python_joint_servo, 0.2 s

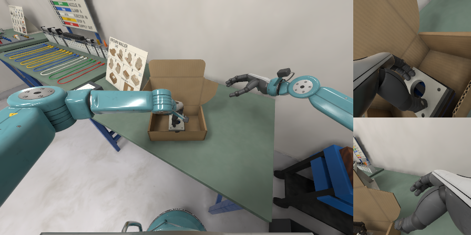R joints 66 63 -56 96 100 -32 43, 605 -237 999, 11 84 -53, 99 -13 0, 72, tips 15 4 124, 21 91 126, 4 90 125. L joints 91 19 -97 97 46 -65 70, 545 -2 859, 0 0 -100, -94 34 0, 56, tips 15 -11 125, 21 -82 125, 4 -82 125. Torso joints 250. Base. Head 0 49. Camera 168 0 1302, 66 0 -75, 0 -100 0
right.servo_j([1.159, 1.108, -0.984, 1.671, 1.743, -0.560, 0.750])
right.gripper.move(0.072)
right.move_thumb(0.015, 0.004, 0.124)
right.move_index(0.021, 0.091, 0.126)
right.move_middle(0.004, 0.090, 0.125)
left.servo_j([1.595, 0.333, -1.693, 1.690, 0.799, -1.129, 1.218])
left.gripper.move(0.056)
left.move_thumb(0.015, -0.011, 0.125)
left.move_index(0.021, -0.082, 0.125)
left.move_middle(0.004, -0.082, 0.125)
torso.move(0.250)
base.move(0.000, 0.000, 0.000)
head.move(0.001, 0.850)

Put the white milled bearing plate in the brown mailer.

right.servo_j([1.182, 1.059, -1.006, 1.643, 1.683, -0.558, 0.802])
right.gripper.move(0.063)
right.move_thumb(0.015, 0.009, 0.124)
right.move_index(0.021, 0.089, 0.126)
right.move_middle(0.004, 0.085, 0.125)
left.servo_j([1.573, 0.333, -1.709, 1.686, 0.765, -1.118, 1.239])
left.gripper.move(0.053)
left.move_thumb(0.019, -0.015, 0.125)
left.move_middle(0.004, -0.084, 0.126)
